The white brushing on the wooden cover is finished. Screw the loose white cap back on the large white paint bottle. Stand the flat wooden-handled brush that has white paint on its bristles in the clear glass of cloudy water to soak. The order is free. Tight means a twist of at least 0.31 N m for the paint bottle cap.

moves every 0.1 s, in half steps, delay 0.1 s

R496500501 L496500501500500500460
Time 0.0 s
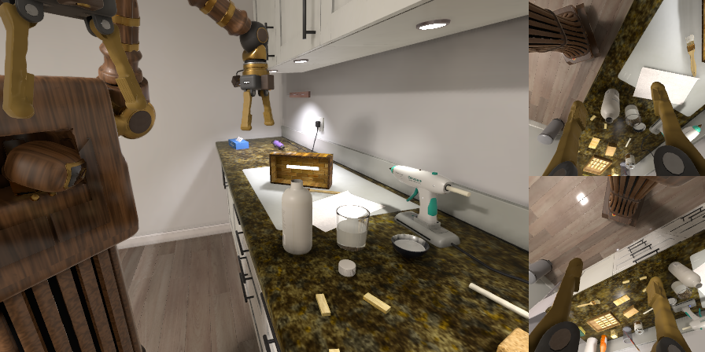C518 R457505321500600500553500585100e395452276 L501523425500600499553501585100e439436390

L506500510502494501500
L517504521502482501500
L533514531503464503500
L541526540502446507500
L550540546504428509500
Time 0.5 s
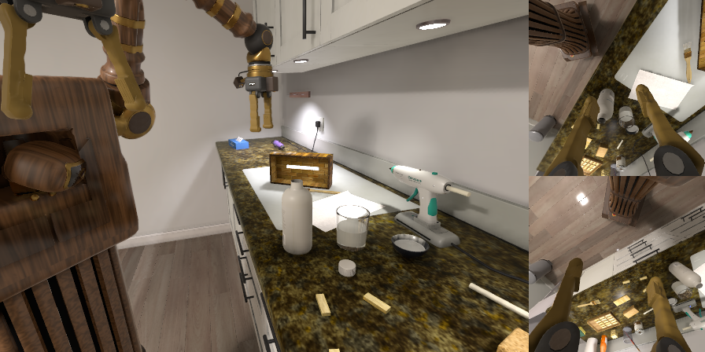C518 R457504321500600500553500585100e395452276 L504524428499600500542500591060e443437391

L555552552503416511485e631580499
L558558555503408513500e634592509
L558562555501404513500e631598520
L558562555499402512500e621600534
L556564554497402512500e610600546
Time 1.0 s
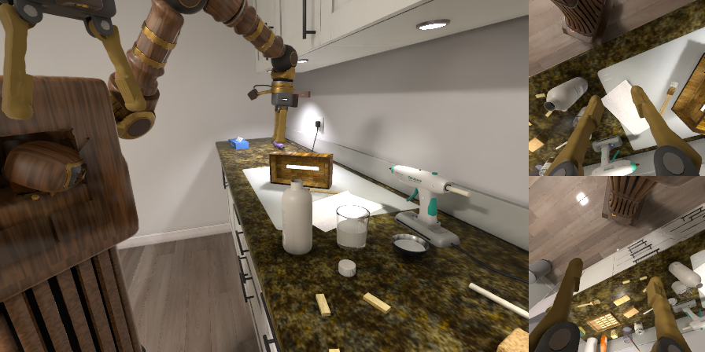C518 R457505321500600500553500585100e394452276 L516535438489599498482500598045e465449394

L556564554495402511500e601602558
L557564552493404511500e588602565
L558564553491404510500e578602572
L559564551490402508500e566598578
L557566550488402505500e556596579
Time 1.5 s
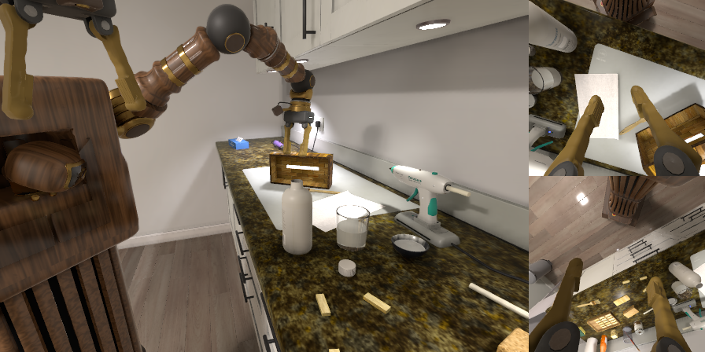C518 R457505321500600500553500585100e394452276 L529549449486598485423499564045e483466406

L557566550487402503500e544592578
L557566550487402501500e536590576
L559564551485402500500e526588573
L559564551486402498500
L561566551486402496500
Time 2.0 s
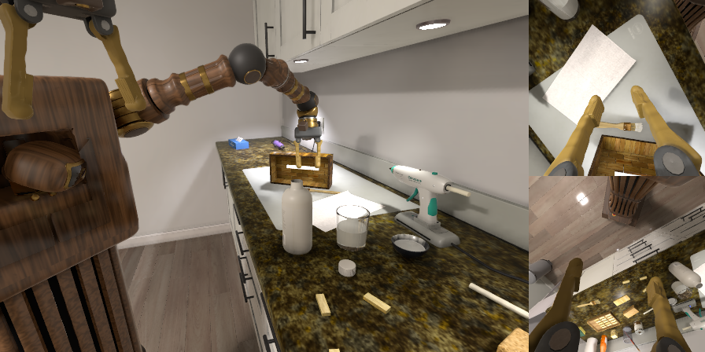C518 R457504321500600500553500585100e394452276 L541563459499596471400499500045e491482423

L561566551487402493500
L559566551488402491500
L557564550488402491500
L555564550490406489500e507572520
L549560548492416490500e507574512
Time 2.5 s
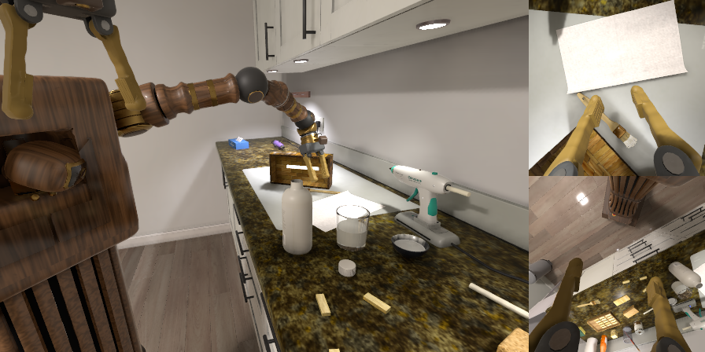C518 R457504321500600500553500585100e395452276 L554577469524592470423499436045e492494436

L544556545494428490500
L534548536496450493500
L523540529500470494500
L513526520
L503514511
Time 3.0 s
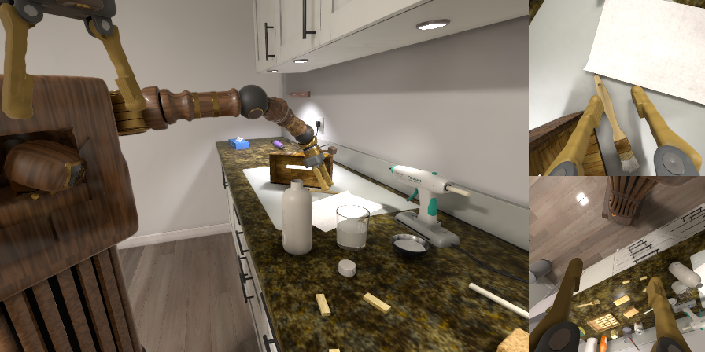C518 R457504321500600500553500585100e395452276 L562588478538590480455499411045e492505441

hold
hold
L494496498500500500500
hold
hold
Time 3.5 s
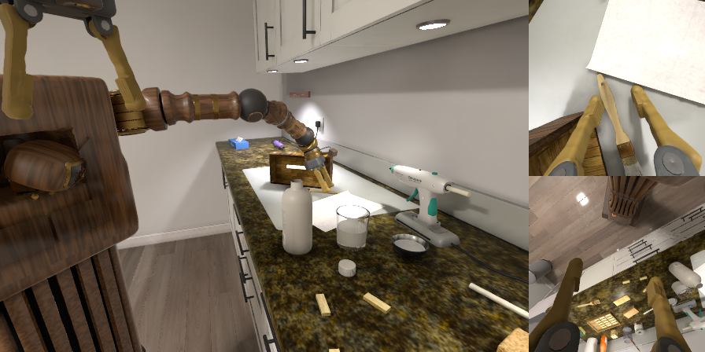C518 R457504321500600500553500585100e395452276 L563590479539590480455500410045e492507442

hold
hold
hold
hold
L492496500
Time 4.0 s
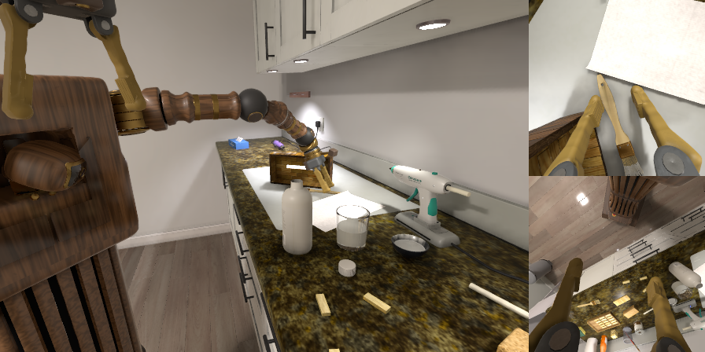C518 R457504321500600500553500585100e395452276 L563590478539590480455500410045e492507442

hold
hold
hold
L496496501
L500500506
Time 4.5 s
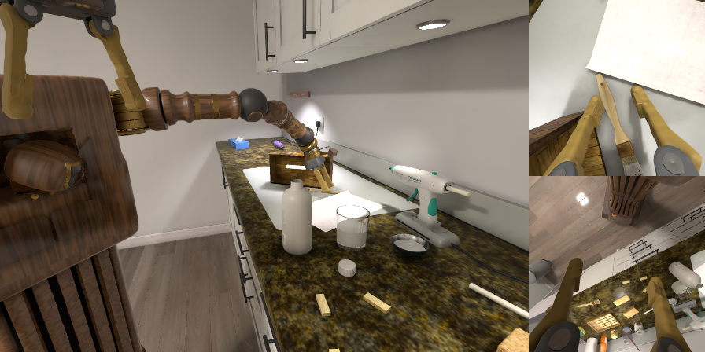C518 R457504321500600500553500585100e395452276 L563590479539590480455500410045e492507442

L505506512
L503514513
L500522508501498498500
L495522503
L494518500
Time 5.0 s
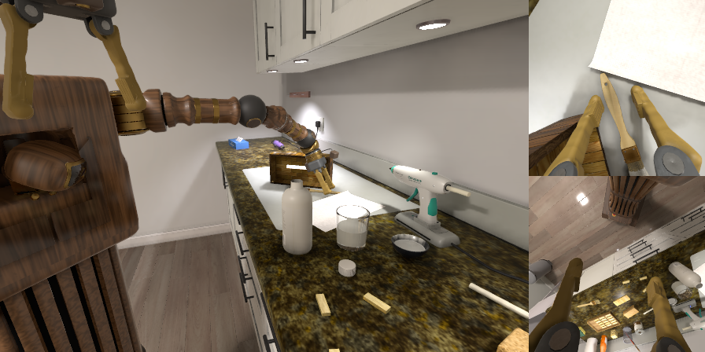C518 R457504321500600500553500585100e395452276 L565593480539590481456500410045e491512445

L492510498
hold
hold
hold
L492500498
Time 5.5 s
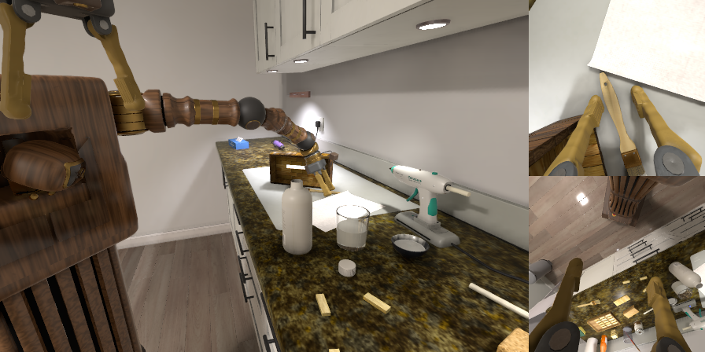C518 R456504321500600500553500585100e395452276 L565594480540590481456500410045e490513446

L492496498500500500490
L492496498500502500490
L492496498500502500490
L492494498500500500490
L492494500500500500481
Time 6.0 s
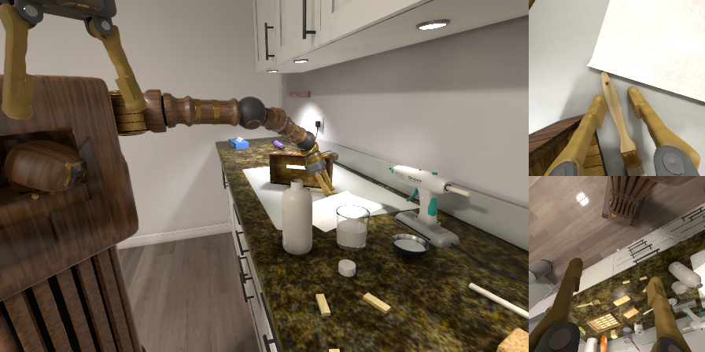C518 R457505321500600500553500585100e395452276 L565594480540590480456500410031e490513445

hold
hold
hold
hold
hold
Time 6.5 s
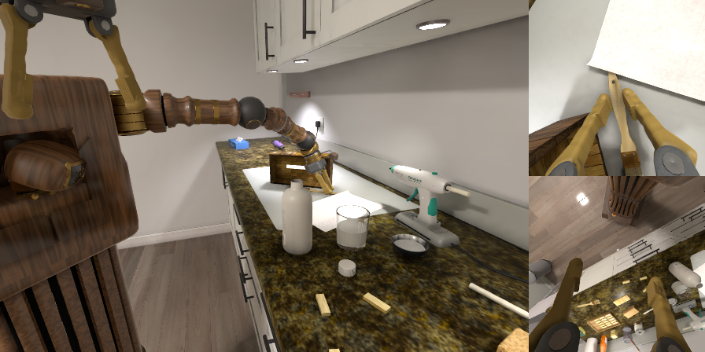C518 R457504321500600500553500585100e395452276 L565594480540590480456500410018e490513446

L493482494
L493466486499502496500
L494446469496506491500
L494432453492512483500e511444457
L496420431487516478500e508430453
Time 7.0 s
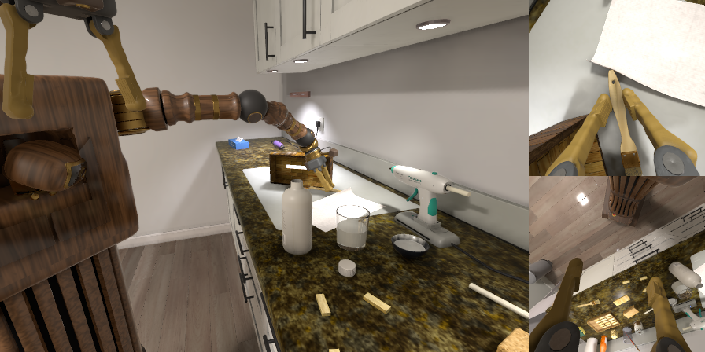C518 R457505321500600500553500585100e395452276 L565589478542588478454500411018e491508444

L496414412484520473500e505424450
L497410392481522470500e501422451
L496412381479524470500
L498418373479524470500
L497422371477524471500
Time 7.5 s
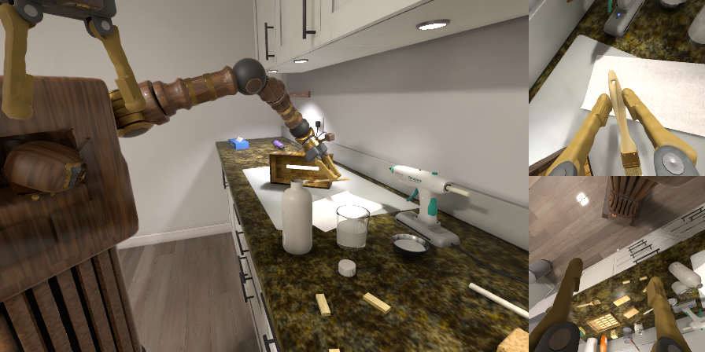C518 R457505321500600500553500585100e395452276 L565572458554575462442500419018e491488436

L498428367476526473500e493460463
L498430367474526473500e495470465
L498434365474526473500e500482463
L496436365472524474500
L497436363471524476500
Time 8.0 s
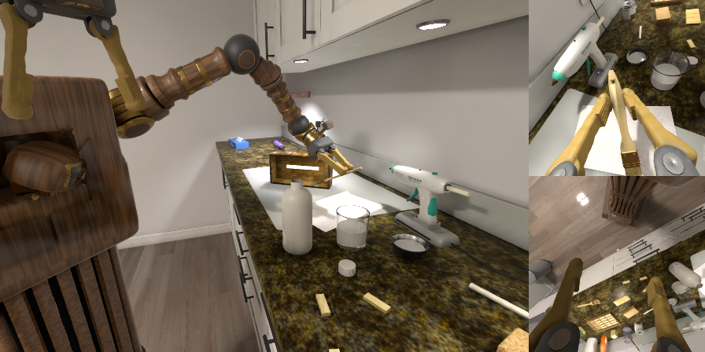C518 R457504321500600500553500585100e395452276 L565558430559555441429501430018e487475430

L497440363471524476500
L497442361471526476500e510512470
L497446363471526478500e515522467
L496448365468524479500e520532464
L495454370470522482500e522538464
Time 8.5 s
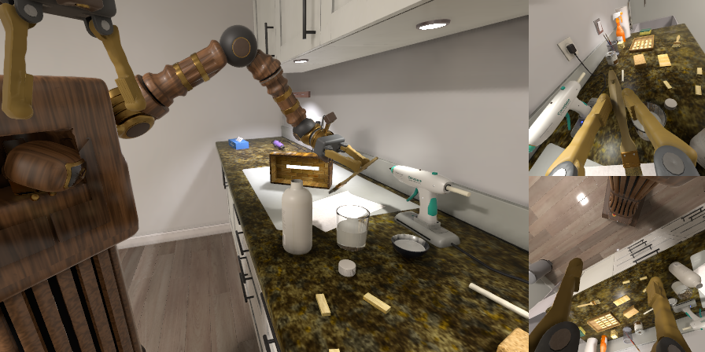C518 R457504321500600500553500585100e395452276 L566546401554532422418500443018e486471427

L496462383475518485500e522540462
L495472400481516487500e521540460
L496486422e521538460
L496496445e518534463
L496500470e516532469
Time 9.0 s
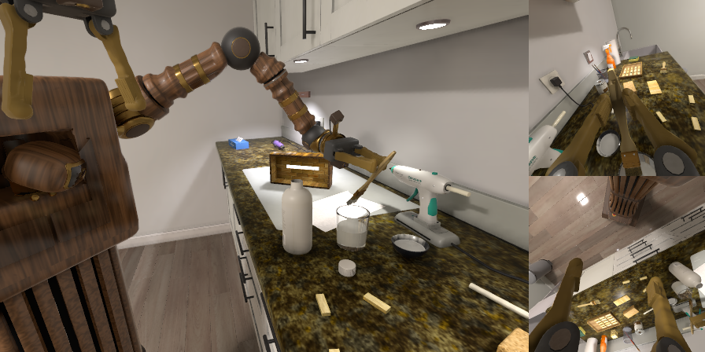C518 R457504321500600500553500585100e394452276 L566540379547514413412501453018e487474422

L495500486498500499500
hold
hold
hold
hold
hold
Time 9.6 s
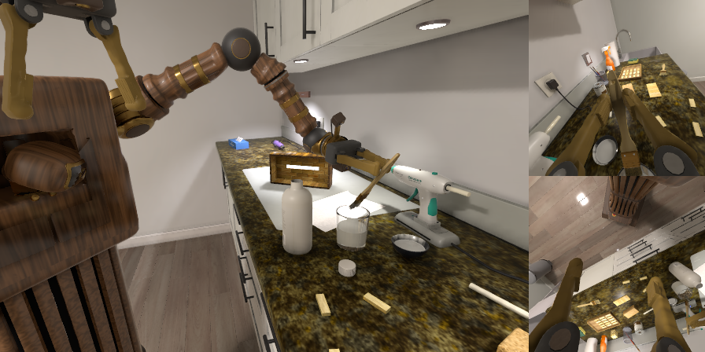C518 R457504321500600500553500585100e395452276 L566541376547513413412500453018e488474420

L495498505
L495496505
hold
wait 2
L495512505
L494526509
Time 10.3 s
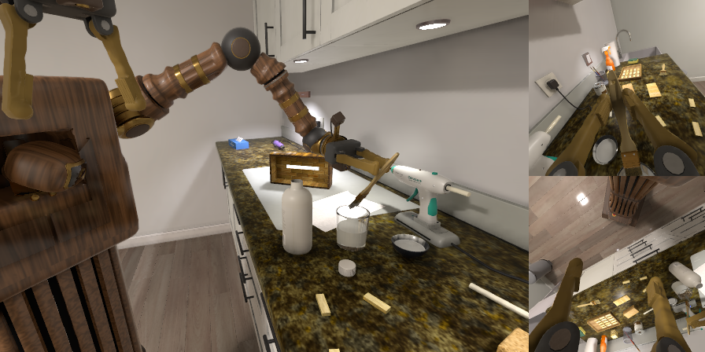C518 R457504321500600500553500585100e395452276 L566540377547513413412500453018e488474420

L493544513
L492554514
L489564518
L487570519e526578488
L487566519e524578486
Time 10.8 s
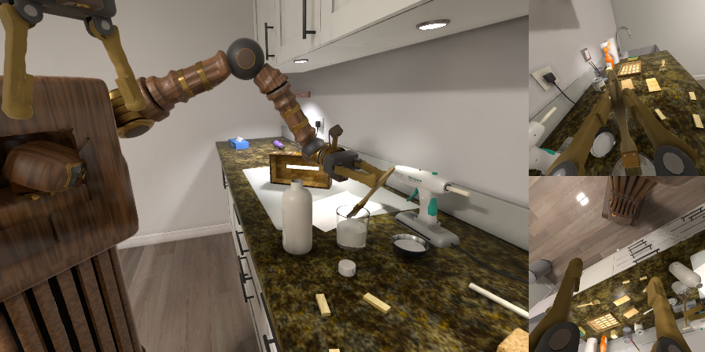C518 R457505321500600500553500585100e395452276 L565549379547513413412500453018e490480422

L489560518
L490548514
L491536512502500501525
L492520508
hold
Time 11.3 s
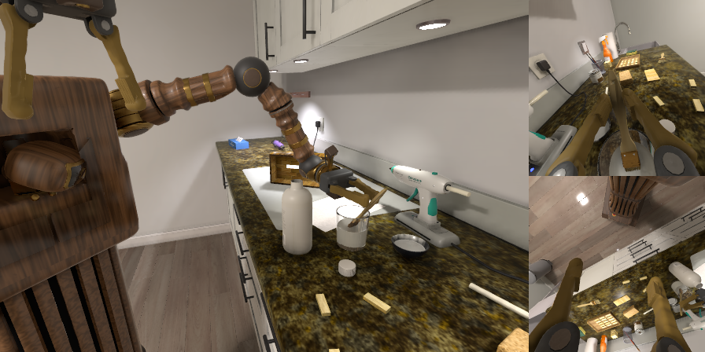C518 R457504321500600500553500585100e395452276 L564561382547513413412500453019e493490423

hold
hold
hold
R505514514503508505500 L487492517507494504500
R516530527508516510500 L475484533514488508500
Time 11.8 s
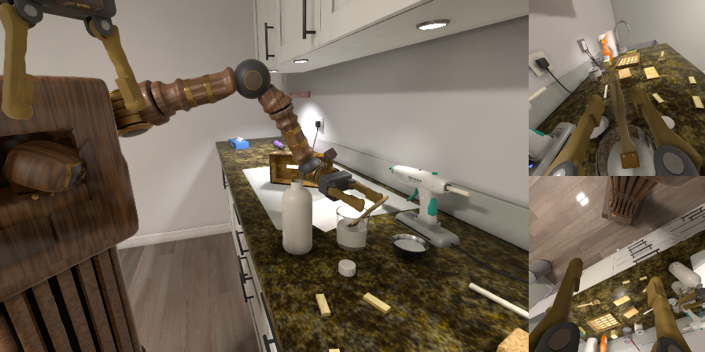C518 R457504321500600500553500585100e395452276 L563563382547514413412500453043e493491423

R530550545516532519500 L463466540526476517500e475416471
R539564558524544527500 L456446534537468526510
R546576570533558531500 L452424508548458537500
R552584576541566534500 L451412481552452545500
R557588581547572533500 L452424448554448554500e383372339
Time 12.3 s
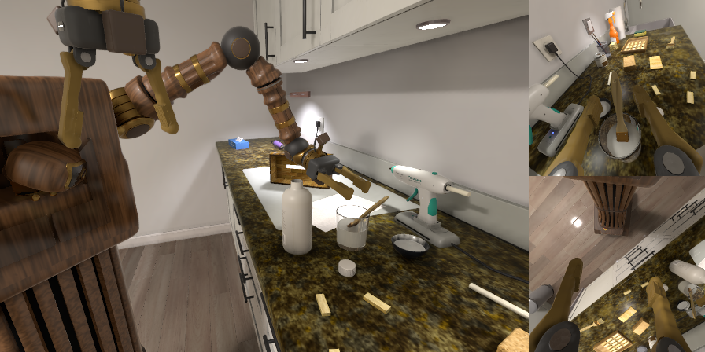C518 R463514330487598513570500571100e405459281 L557556387557536426421499439053e486470418

R559588584550572530500e579630492 L453450428551446557500e391416347
R553578574546564522500e563630481 L460490432544452553500e433466387
R546564562540554515500e545622477 L473520445534458542500e476506419
R540552552535546509500 L485538463526466534500e506540421
R538550551534544505500 L492554469520466534500e512578377
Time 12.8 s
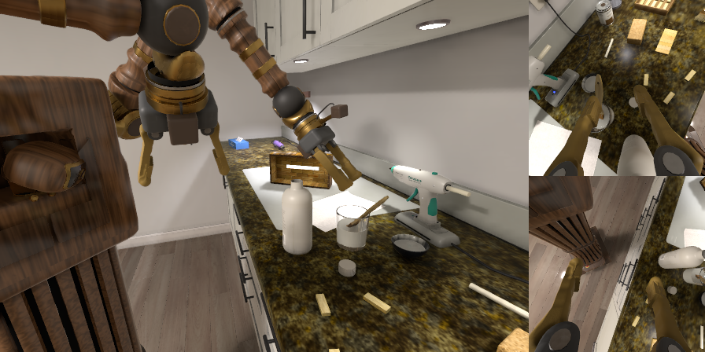C518 R475531345483585550595501532100e418479279 L549548375554577465447499415053e464449394

R545558557538550504500e522614481 L491576471520462542500
R554566564545556502500e519624482 L487598472521456553500
R564576571552564497500 L481614476521454561500
R570580579556570492500 L481618487518452565500
R573582583557574486500 L480610499514456557500
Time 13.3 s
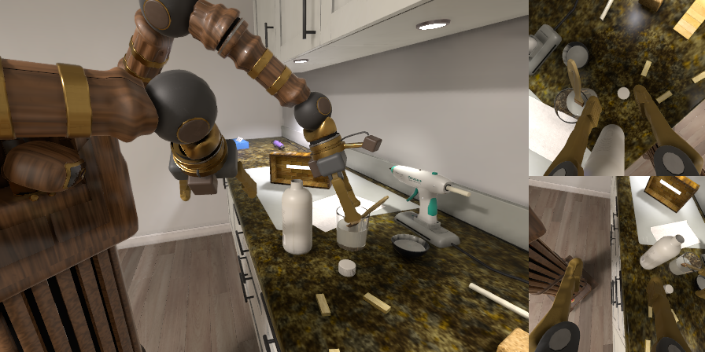C518 R485544356503566575600500496100e420498273 L548564368532594489471499404053e465467369

R573582583556574482500 L482598504510462548500
R572576579554572475500 L486578505506474533500
R567570576551570472500 L491560504501482519500e546612514
R559558567541560471500 L495536505e529588508
R548546560531548475500 L494518500499496504500
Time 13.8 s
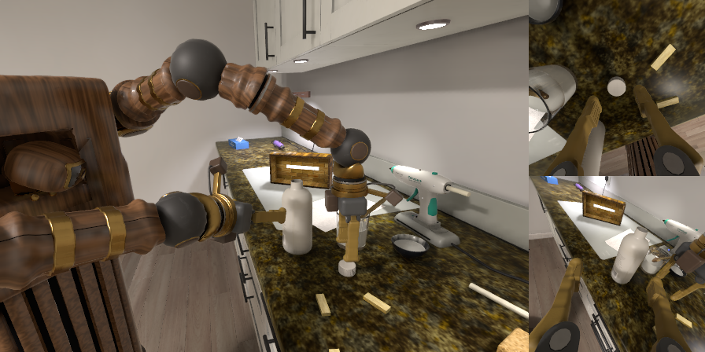C518 R501561373549531582586500449100e422522277 L546583367502600500495501400053e475491366

R537532547519532482500
R527522538
R516510525
hold
hold
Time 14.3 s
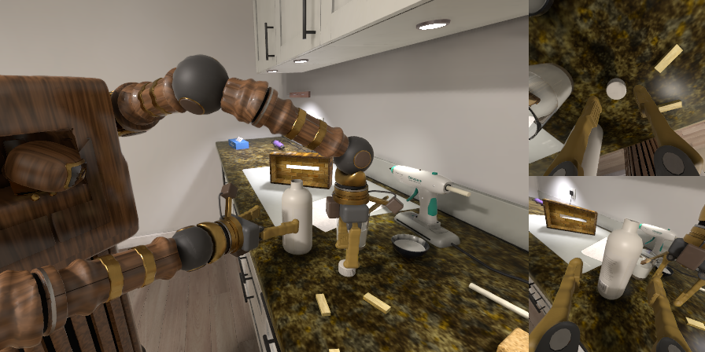C518 R510569382568514572572500431100e421541290 L546586367500600501497501400053e475495365

hold
hold
hold
R492488508
R489486510
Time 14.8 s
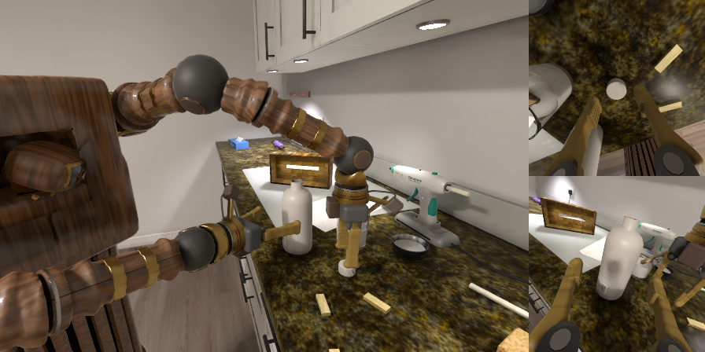C518 R511570382569514571572500431100e421542290 L546586367500600500497500400053e475495365

R489484510
hold
hold
hold
R492490506 L498508501498506499500
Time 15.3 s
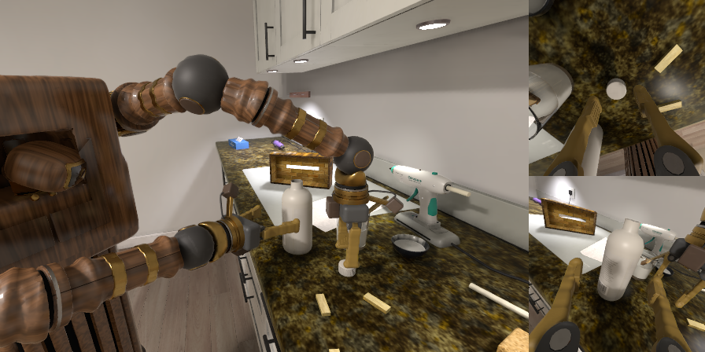C518 R511569382569514571572500431100e422541290 L546586367500600500497500400053e475495365

L499520502498512499500
L499534504498514499500
L497540503
L497536503
L495530503
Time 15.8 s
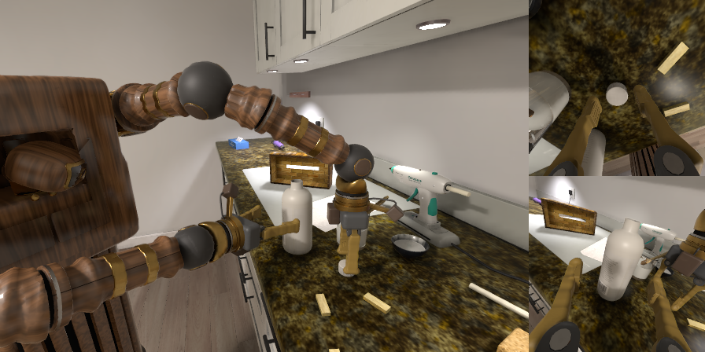C518 R511569382569514571572500431100e422541290 L547591367500600500491500400053e477498366

L495518503
hold
L494500500
L494498500500500500467
hold
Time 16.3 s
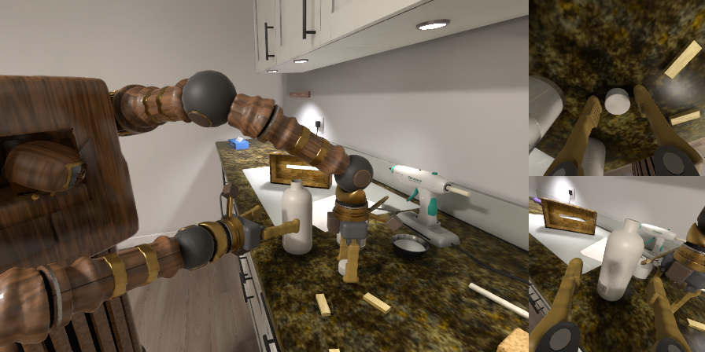C518 R510569382569514571572500431100e422541290 L547595367500600500490500400053e478501366

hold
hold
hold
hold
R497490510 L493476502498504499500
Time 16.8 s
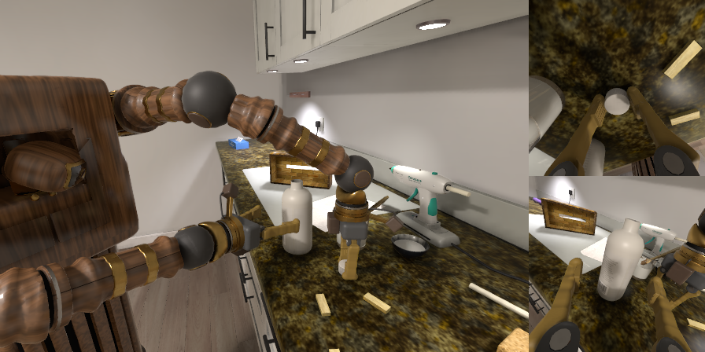C518 R510569382569514571572500431100e422541290 L547595367500600500490500400033e477501366

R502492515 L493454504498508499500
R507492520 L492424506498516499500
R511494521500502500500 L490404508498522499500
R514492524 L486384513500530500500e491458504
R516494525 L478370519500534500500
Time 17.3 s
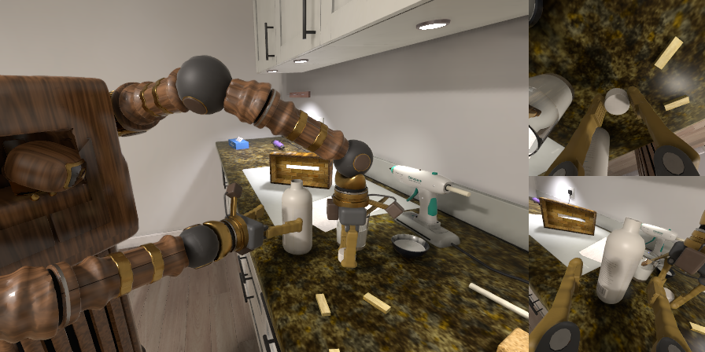C518 R513570384569514571572500431100e422542293 L547586368500600499483500401034e476494366

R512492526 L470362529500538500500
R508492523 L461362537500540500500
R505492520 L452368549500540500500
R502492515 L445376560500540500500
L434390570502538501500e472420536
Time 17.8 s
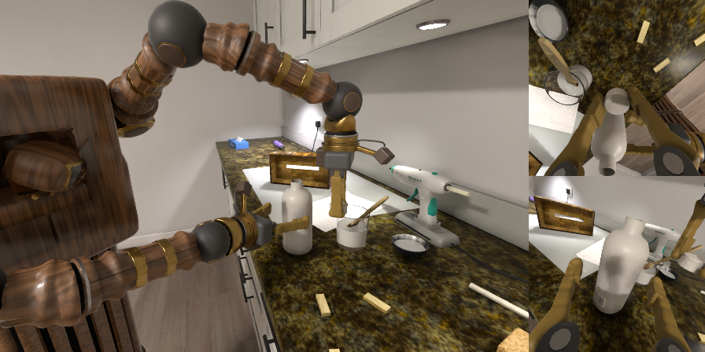C518 R517571388569514571572500430100e422546301 L541559373501600499458500409035e467474366

R494490507 L428406576501538502500e474416551
L429430574501534502500e478428552
L434452570499528502500
R491488504 L446474556500518500500
L460490543500510500500
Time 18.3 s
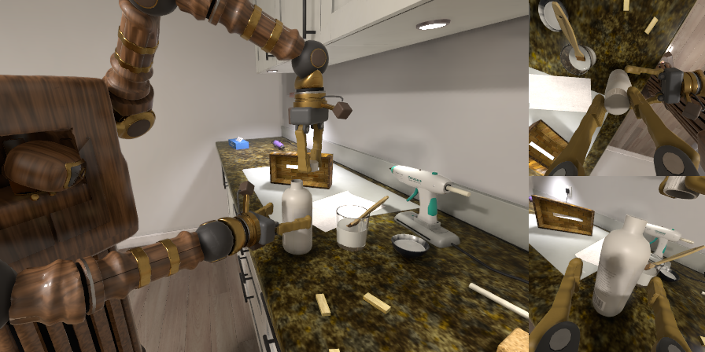C518 R518571389569514571572500430100e422547303 L528541387501600499437500423033e456454374

L474496526
hold
hold
hold
hold
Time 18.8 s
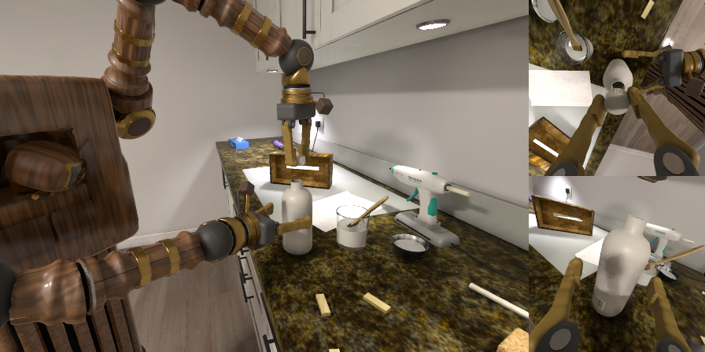C518 R518571389569514571572500430100e422547303 L523540393501600499433500425033e453450377

hold
hold
L494520500502500501500
L492540500
L492552500501500502500
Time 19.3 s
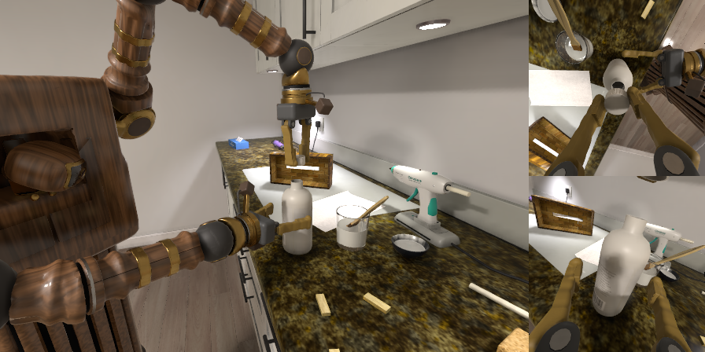C518 R518571389569514571572500430100e422547303 L523540393501600500433500425033e454450377

L496548501
L498538501
L496530501
L496524501
L498522501
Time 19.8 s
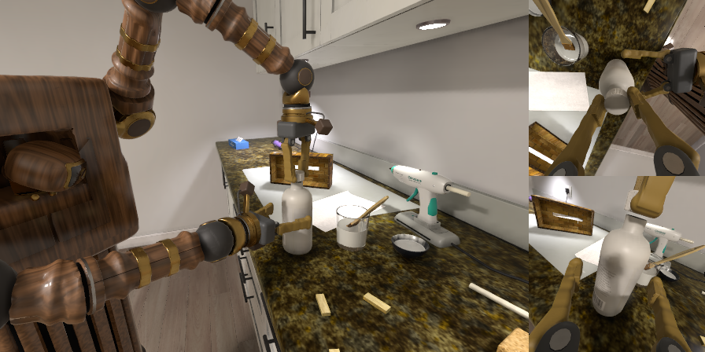C518 R518571389569514571572500430100e422547303 L523550392499600500433500425033e457453376

L497518503
L497514503
hold
hold
hold
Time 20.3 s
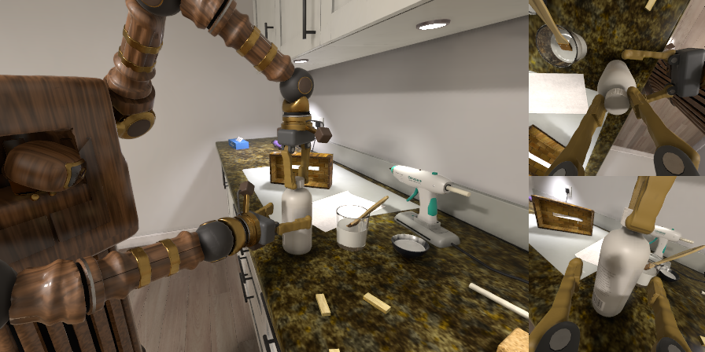C518 R518571389569514571572500430100e422547303 L523553392500600500433500425033e459454376

hold
L496502501500526500500
L496502501500556500500
L496502501500594500500
L496504501500620500500
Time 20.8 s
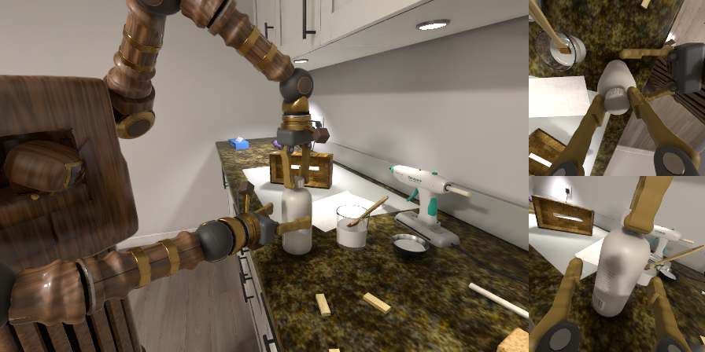C518 R518571389569514571572500430100e422547303 L523553392500600500425500434033e459454377

L496504501500636500500
L495504503500644500500
L495504503500646500500
L493504502498646499500
L493504502498646499500
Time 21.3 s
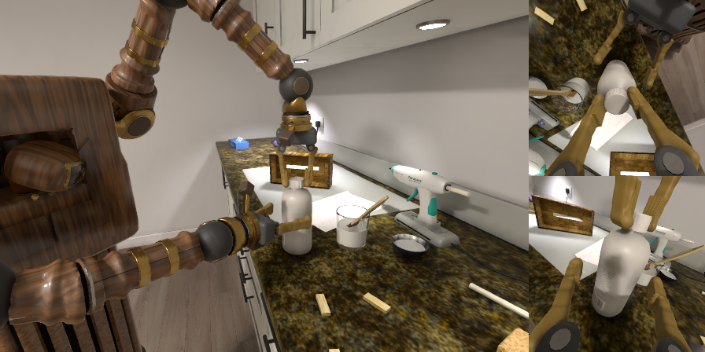C518 R518571389569514571572500430100e422547303 L522553392500600501402500519033e461448389

L493504502500646500500
L495504503499646502500
L495504503499646502500
L495504505499646502500
L495502505499646502500
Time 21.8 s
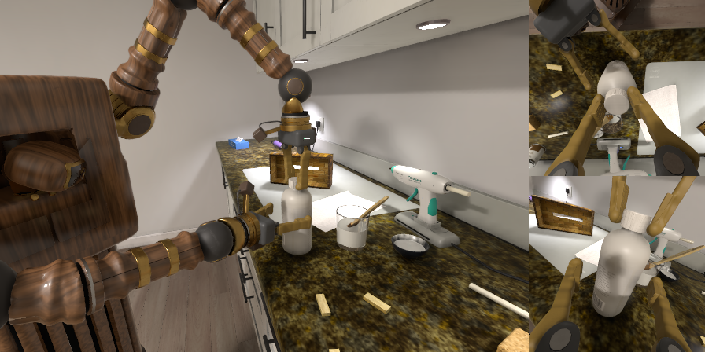C518 R518571389569514571572500430100e422547303 L522553392500600500465500594033e463445403

L495502505500646500500
L497502505500646500500
L497502505500646500500
L497502505500644500500
L498502506500638500500
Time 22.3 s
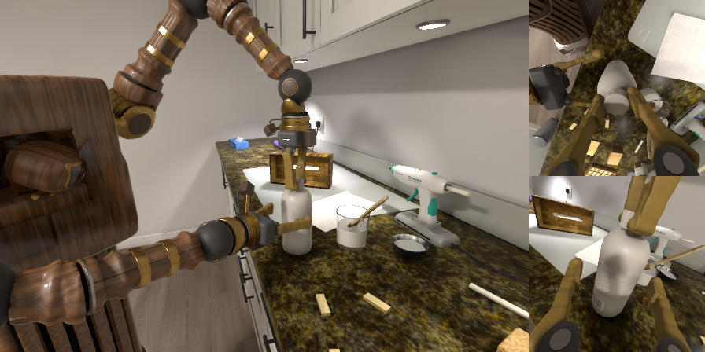C518 R518571389569514571572500430100e422547303 L522554393500600500562500578033e467446418

L498502506502630501500
L498502506502612501500
L498502506500590500500
L498502506500558500500
hold
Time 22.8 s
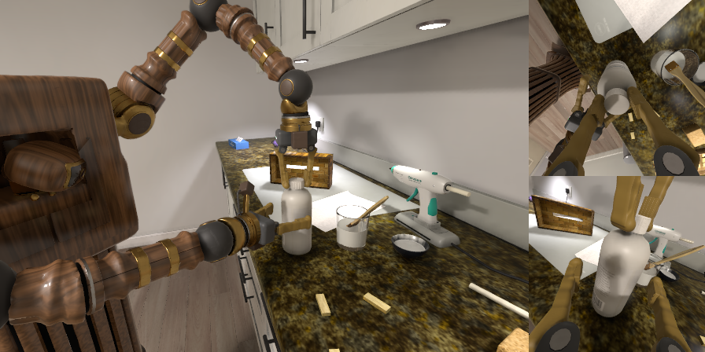C518 R518571389569514571572500430100e422547303 L522554393500600500600500504033e470451430

hold
hold
hold
L497492505
L495484505
